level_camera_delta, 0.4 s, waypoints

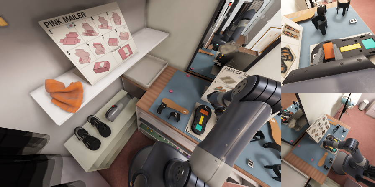R 612 636 223, 61 61 -50, -57 -10 -81, 33. Base. Camera 707, 0 81 59, 100 0 0

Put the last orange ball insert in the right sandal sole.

R500506504500500500467 B500500500
